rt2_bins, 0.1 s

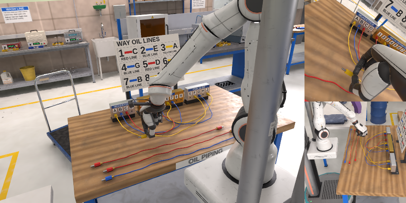R 452 184 45, -11 7 -99, 97 -19 -12, 0, tips 24 55 155, 27 75 157, 9 64 89, -14 61 79, -31 59 72. Base. Camera -306 532 590, 82 -41 -41, -47 -88 -6

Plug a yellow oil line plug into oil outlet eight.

0 133 115 131 129 127 114 255 128 128 128 128 128 128 128 128 128 128 128 128 128 128 128 128 128 128
